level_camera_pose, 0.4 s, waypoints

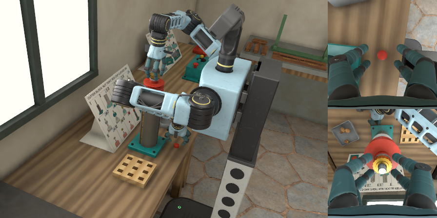R 22 560 1166, 0 100 0, -40 0 -92, 36, tips 19 -26 131, 19 26 131, -19 26 131, -19 -26 131. L 167 901 1171, 12 91 40, 96 0 -28, 52, tips 19 35 131, 19 -34 131, -19 -34 131, -19 33 131. Base. Camera 954, 6 53 85, 99 -11 0
R506640542500600500460500408036t500500500i500500500m500500500r500500500 L542725543512591540596500472052t500500500i500500500m500500500r500500500 B500500500

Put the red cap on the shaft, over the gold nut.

R506640541500600500459500409024t500511500i500489500m500489500r500511500
